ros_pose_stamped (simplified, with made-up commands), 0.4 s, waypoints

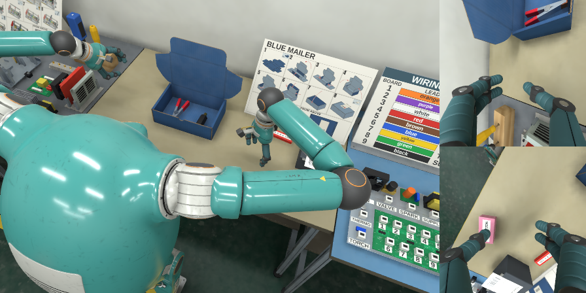R 358 -309 927, -1 0 -100, 78 63 -1, 75, tips 0 -47 145, 12 46 147, -12 46 147. L 483 277 985, 62 -25 -74, -76 0 -64, 34, tips 0 26 145, 12 -25 147, -12 -25 146. Base. Camera -243 -363 1734, 57 17 -80, 36 -93 5
right_pose: {position: {x: 0.3584, y: -0.3094, z: 0.9274}, orientation: {x: -0.431, y: -0.902, z: 0.002, w: 0.003}}
right_gripper: {position: 0.0754}
right_thumb: {thumb_x: 0.0000, thumb_y: -0.0468, thumb_z: 0.1454}
right_index: {index_x: 0.0115, index_y: 0.0456, index_z: 0.1467}
right_middle: {middle_x: -0.0115, middle_y: 0.0458, middle_z: 0.1466}
left_pose: {position: {x: 0.4834, y: 0.2768, z: 0.9854}, orientation: {x: -0.628, y: 0.689, z: -0.325, w: 0.157}}
left_gripper: {position: 0.0338}
left_thumb: {thumb_x: 0.0000, thumb_y: 0.0261, thumb_z: 0.1453}
left_index: {index_x: 0.0115, index_y: -0.0247, index_z: 0.1467}
left_middle: {middle_x: -0.0115, middle_y: -0.0248, middle_z: 0.1464}
base: {forward: 0.0000, left: 0.0000, turn_left: 0.000}

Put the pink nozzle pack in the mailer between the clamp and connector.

right_pose: {position: {x: 0.3206, y: -0.3885, z: 0.9103}, orientation: {x: -0.517, y: -0.856, z: 0.005, w: 0.003}}
right_gripper: {position: 0.0761}
right_thumb: {thumb_x: 0.0000, thumb_y: -0.0473, thumb_z: 0.1452}
right_index: {index_x: 0.0115, index_y: 0.0462, index_z: 0.1466}
right_middle: {middle_x: -0.0115, middle_y: 0.0459, middle_z: 0.1466}
left_pose: {position: {x: 0.4833, y: 0.2768, z: 0.9855}, orientation: {x: -0.628, y: 0.690, z: -0.325, w: 0.158}}
left_gripper: {position: 0.0339}
left_thumb: {thumb_x: 0.0000, thumb_y: 0.0263, thumb_z: 0.1453}
left_index: {index_x: 0.0115, index_y: -0.0246, index_z: 0.1467}
left_middle: {middle_x: -0.0115, middle_y: -0.0250, middle_z: 0.1462}
